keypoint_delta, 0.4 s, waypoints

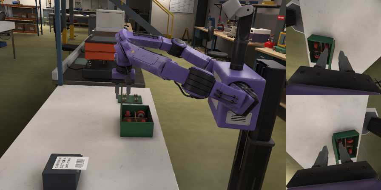R -91 389 1403, 2 98 -20, 100 0 8, 36. L -64 389 1074, -2 98 21, -100 0 -8, 36. Base. Camera 626, 2 33 94, 100 -7 0

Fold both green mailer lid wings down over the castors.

R500543490499500500499500500 L499544510 B500500500
